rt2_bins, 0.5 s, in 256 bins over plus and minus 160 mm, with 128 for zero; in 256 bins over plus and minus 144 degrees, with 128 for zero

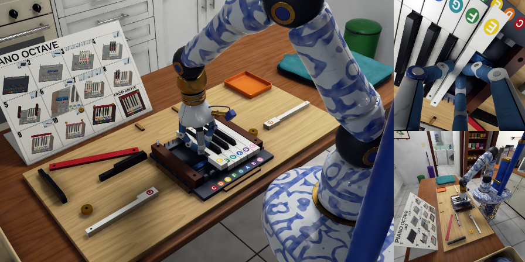R 421 130 73, -4 -8 -100, 0 100 -8, 11, tips 0 -17 146, 9 8 144, -9 8 144. Base. Camera -248 689 765, 62 -51 -59, -64 -76 -2

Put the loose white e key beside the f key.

0 128 128 128 128 128 128 208 128 119 131 138 133 131 117 133 132 128 128 128
